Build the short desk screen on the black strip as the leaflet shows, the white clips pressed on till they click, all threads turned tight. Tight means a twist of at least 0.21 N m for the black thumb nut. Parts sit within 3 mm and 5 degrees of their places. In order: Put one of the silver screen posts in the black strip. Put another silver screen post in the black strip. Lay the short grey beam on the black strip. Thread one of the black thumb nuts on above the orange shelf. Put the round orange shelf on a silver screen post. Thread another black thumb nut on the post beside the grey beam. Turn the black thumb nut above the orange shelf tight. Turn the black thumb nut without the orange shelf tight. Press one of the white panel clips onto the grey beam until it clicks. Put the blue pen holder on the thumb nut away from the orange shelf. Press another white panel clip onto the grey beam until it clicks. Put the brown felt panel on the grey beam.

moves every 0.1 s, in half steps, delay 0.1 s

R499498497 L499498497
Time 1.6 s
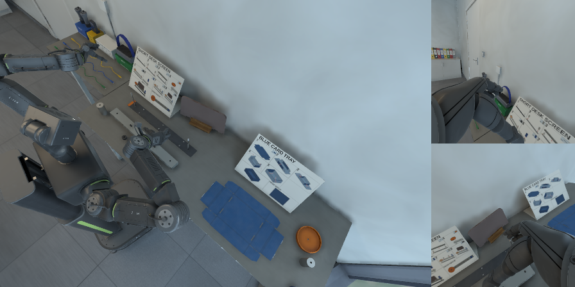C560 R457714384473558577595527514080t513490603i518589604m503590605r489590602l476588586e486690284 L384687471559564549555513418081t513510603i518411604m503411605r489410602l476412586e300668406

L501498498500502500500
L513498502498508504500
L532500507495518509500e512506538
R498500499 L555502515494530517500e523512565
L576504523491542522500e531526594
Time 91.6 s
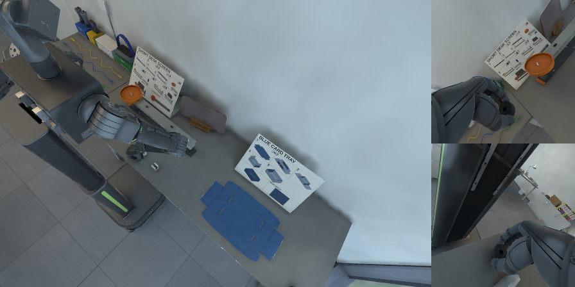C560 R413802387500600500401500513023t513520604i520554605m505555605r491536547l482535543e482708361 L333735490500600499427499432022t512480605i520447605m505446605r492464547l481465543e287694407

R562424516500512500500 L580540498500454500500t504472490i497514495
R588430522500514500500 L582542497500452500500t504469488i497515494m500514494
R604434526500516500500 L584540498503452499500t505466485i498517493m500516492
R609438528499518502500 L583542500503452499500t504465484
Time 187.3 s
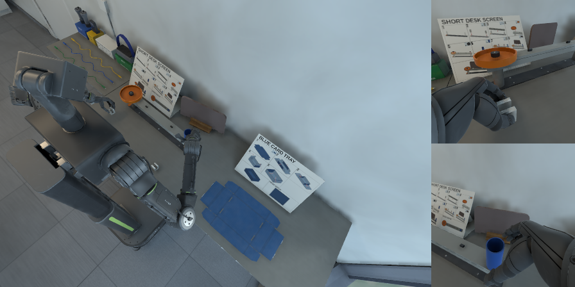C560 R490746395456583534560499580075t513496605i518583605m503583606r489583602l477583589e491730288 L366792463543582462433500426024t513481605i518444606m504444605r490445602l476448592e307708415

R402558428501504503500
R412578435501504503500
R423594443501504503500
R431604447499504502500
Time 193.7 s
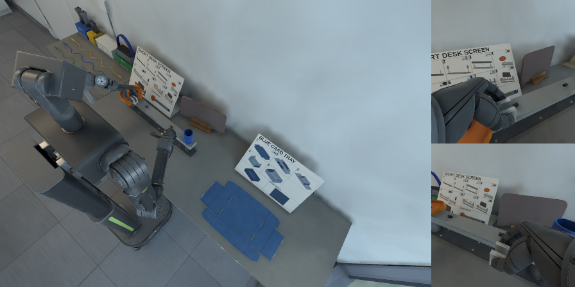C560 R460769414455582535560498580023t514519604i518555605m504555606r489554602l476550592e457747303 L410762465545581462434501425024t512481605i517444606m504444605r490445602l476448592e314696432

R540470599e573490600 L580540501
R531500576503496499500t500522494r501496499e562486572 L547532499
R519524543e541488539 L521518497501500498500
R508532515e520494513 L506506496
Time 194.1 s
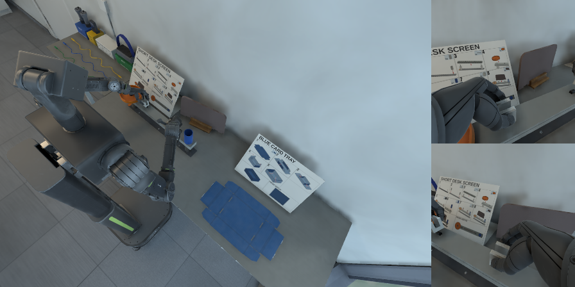C560 R466765430455582535558497582024t514519605i518555605m504555606r490554602l476550592e468746320 L424768466546580462434502425024t512481605i517444605m503444605r490444602l476448592e324711433

Re506498501
hold
hold
R501502498
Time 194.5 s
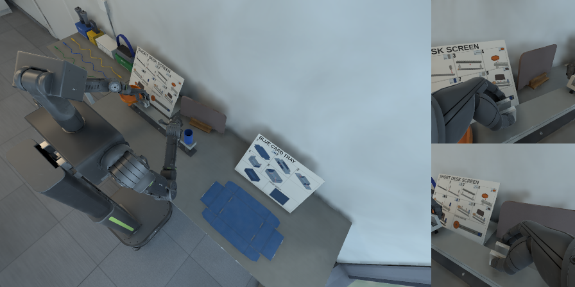C560 R466769431455582535557497582024t514519605i518555605m504555606r490554602l476550592e471745322 L424769466546580462434502425024t512481605i517444605m503444605r490444602l476448592e325712433

hold
hold
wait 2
R500498496 L499496497
R498498495
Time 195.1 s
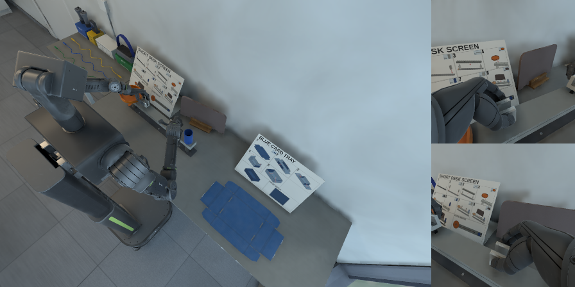C560 R466769431455582535558497582024t514519605i518555605m504555606r490554602l476550592e471745322 L424769466546580462434502425024t512481605i517444605m503444605r490444602l476448592e325712433

hold
L500498496
hold
hold
R501498498 L499498497
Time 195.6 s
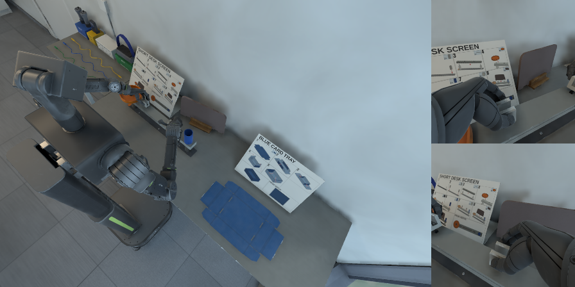C560 R466769431455582535558497582024t514519605i518555605m504555606r490554602l476550592e471745321 L424769466546580462434502425024t512481605i517444605m503444605r490444602l476448592e325712433

R501500498
R501506498498502499500 L499504497503500504500
R500514500 L499510497504502506500
R501518498498502499500 L500514496
R501518498 L502514496
R501512498 L502514496
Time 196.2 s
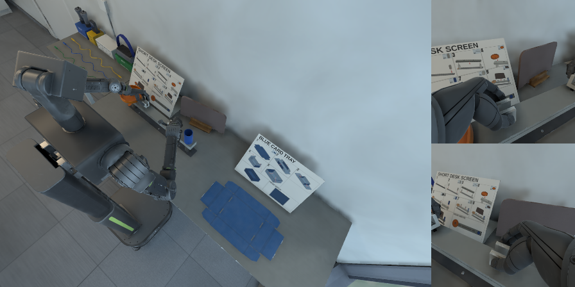C560 R466771431456583535558497581024t514519605i518555605m504555606r490554602l476550592e470745322 L423770466544582463434502425024t512481605i517444605m503444605r490444602l476448592e325712433

L499512497
L499508497
hold
hold
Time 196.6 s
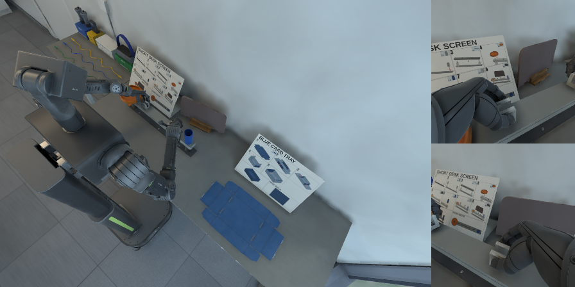C560 R466773431456583535558497581024t514519605i518555605m504555606r490554602l476550592e470745322 L424773466544582463434502425024t512481605i517444605m503444605r490444602l476448592e326713432

hold
R499502497t500527491i499486495m500490496r501495498
R499506497t503542479i499477491m500486494r501493497
R499510497t506550468i499471486m501482491r501491497
R498514499t506551467r500492497
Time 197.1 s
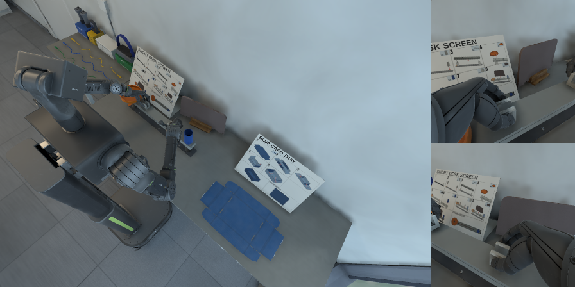C560 R466773431456583535558497581023t514519605i521554605m503554605r490553602l476550592e470746322 L424773466544582463434502425024t512481605i517444605m503444605r490444602l476448592e326714432

R497518501t506552465i494471485m500481491l501498500
R496520500t506551466
R496524500 Lm501507498r499502499
R495526502
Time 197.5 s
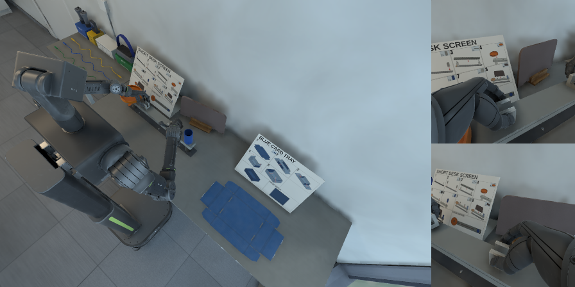C560 R466774431456583535558497581022t516520604i518554605m508554605r490552601l477549592e470745322 L424773465544582463434502425024t512480605i517444605m503444605r490444603l476448592e326714432

R495526502t505551465m496482492r500495499
hold
hold
R495522502
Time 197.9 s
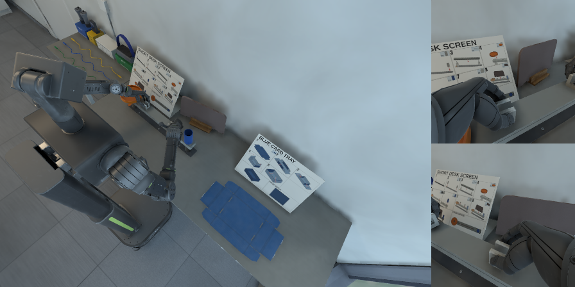C560 R466775431456582536558496581022t517520604i518554605m505554605r489551601l477548592e470745322 L424772465544582463434502425024t512480605i517444605m503444605r489444602l476448592e326714432

R495514502
R497506501
R497498501
R498492499
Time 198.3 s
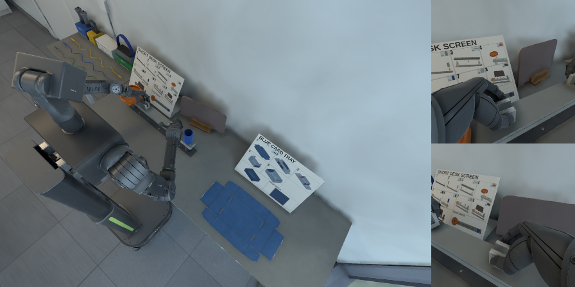C560 R466774431456583535558496582022t516520604i518555605m502554605r489551601l477548592e470746322 L424773465544582463434502425024t512480605i517444605m503444605r489444602l476448592e326714432

R498490499
R501486498i499469484r502494498
hold
hold
